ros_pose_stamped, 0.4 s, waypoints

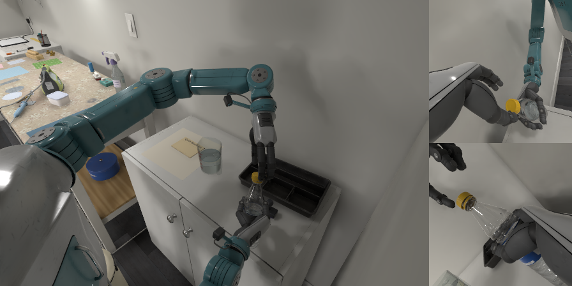R 522 282 106, -7 100 -1, 100 7 0, 8, tips 15 34 121, 20 63 122, 4 51 122. L 537 272 240, -6 -22 -97, -8 97 -21, 64, tips 15 -9 125, 21 -88 125, 4 -87 126. Camera 426 -170 655, 0 80 -60, 100 -3 -3
right_pose: {position: {x: 0.5224, y: 0.2818, z: 0.1062}, orientation: {x: -0.485, y: -0.520, z: -0.477, w: 0.516}}
right_gripper: {position: 0.0081}
right_thumb: {thumb_x: 0.0148, thumb_y: 0.0339, thumb_z: 0.1210}
right_index: {index_x: 0.0200, index_y: 0.0632, index_z: 0.1222}
right_middle: {middle_x: 0.0041, middle_y: 0.0506, middle_z: 0.1222}
left_pose: {position: {x: 0.5371, y: 0.2722, z: 0.2401}, orientation: {x: 0.036, y: -0.993, z: 0.109, w: 0.034}}
left_gripper: {position: 0.0637}
left_thumb: {thumb_x: 0.0151, thumb_y: -0.0087, thumb_z: 0.1248}
left_index: {index_x: 0.0209, index_y: -0.0875, index_z: 0.1255}
left_middle: {middle_x: 0.0040, middle_y: -0.0872, middle_z: 0.1256}

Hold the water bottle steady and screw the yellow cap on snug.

right_pose: {position: {x: 0.5221, y: 0.2820, z: 0.1054}, orientation: {x: -0.484, y: -0.519, z: -0.478, w: 0.517}}
right_gripper: {position: 0.0004}
right_thumb: {thumb_x: 0.0165, thumb_y: 0.0484, thumb_z: 0.1162}
right_index: {index_x: 0.0205, index_y: 0.0555, index_z: 0.1205}
right_middle: {middle_x: 0.0045, middle_y: 0.0496, middle_z: 0.1217}
left_pose: {position: {x: 0.5376, y: 0.2781, z: 0.2330}, orientation: {x: 0.161, y: -0.976, z: 0.138, w: 0.056}}
left_gripper: {position: 0.0411}
left_thumb: {thumb_x: 0.0160, thumb_y: -0.0267, thumb_z: 0.1228}
left_index: {index_x: 0.0209, index_y: -0.0717, index_z: 0.1244}
left_middle: {middle_x: 0.0041, middle_y: -0.0754, middle_z: 0.1246}
